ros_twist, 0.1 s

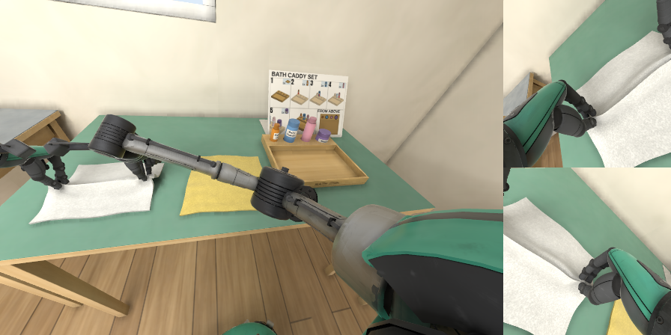R 624 14 43, 0 1 -100, 97 -23 0, 3, tips 17 38 123, 24 56 126, 7 56 124, -10 43 56, -22 42 51. L 684 210 45, 0 0 -100, -92 39 0, 1, tips 15 -33 125, 23 -48 125, 6 -50 124, -10 -42 56, -22 -42 51. Base. Head -31 31. Camera 171 -46 426, 61 -44 -66, -50 -86 11

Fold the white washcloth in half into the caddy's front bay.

right_twist: {linear: {x: 0.007, y: -0.007, z: 0.193}, angular: {x: 0.00, y: 0.00, z: 0.00}}
right_gripper: {position: 0.000}
right_thumb: {thumb_x: 0.000, thumb_y: 0.000, thumb_z: 0.000}
right_index: {index_x: 0.000, index_y: 0.000, index_z: 0.000}
right_middle: {middle_x: 0.000, middle_y: 0.000, middle_z: 0.000}
right_ring: {ring_x: 0.000, ring_y: 0.000, ring_z: 0.000}
right_little: {little_x: 0.000, little_y: 0.000, little_z: 0.000}
left_twist: {linear: {x: 0.005, y: 0.001, z: 0.190}, angular: {x: 0.00, y: 0.00, z: 0.00}}
left_gripper: {position: 0.000}
left_thumb: {thumb_x: 0.000, thumb_y: 0.000, thumb_z: 0.000}
left_index: {index_x: 0.000, index_y: 0.000, index_z: 0.000}
left_middle: {middle_x: 0.000, middle_y: 0.000, middle_z: 0.000}
left_ring: {ring_x: 0.000, ring_y: 0.000, ring_z: 0.000}
left_little: {little_x: 0.000, little_y: 0.000, little_z: 0.000}
cmd_vel: {linear: {x: 0.000, y: 0.000}, angular: {z: 0.00}}
head: {pan: 0.00, tilt: 0.00}
